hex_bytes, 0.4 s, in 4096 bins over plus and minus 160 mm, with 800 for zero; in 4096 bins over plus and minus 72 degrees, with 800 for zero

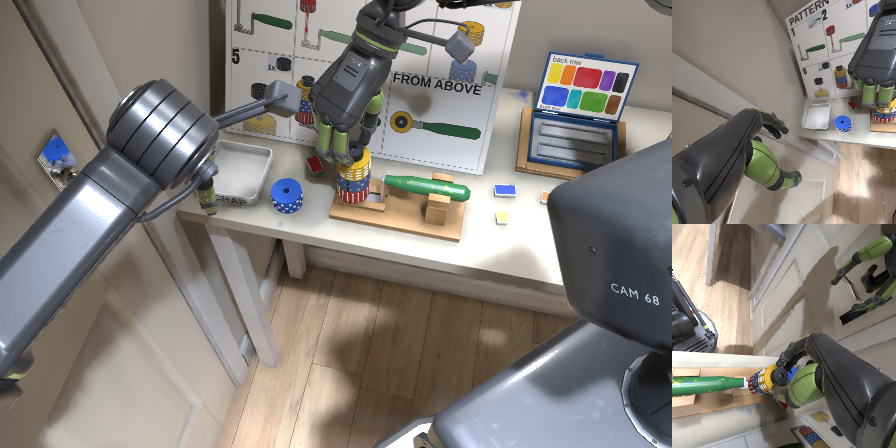R 4 639 518, 1 100 1, -69 1 -72, 25, tips 15 26 124, 23 65 125, 6 66 125, -10 40 66, -21 39 60. L -169 539 398, 0 100 1, 41 1 -91, 62, tips 15 -8 125, 24 -85 125, 6 -85 125, -10 -40 66, -21 -39 60. Base. Camera 1567, -3 85 53, 100 3 0

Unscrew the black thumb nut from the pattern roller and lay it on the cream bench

8007FC7FE800801787F6582B9867697E974B7C37F373C7AC8008007DF7FD8007E68008008008008008005AF800800800800800800800800800800800800800800800800800800
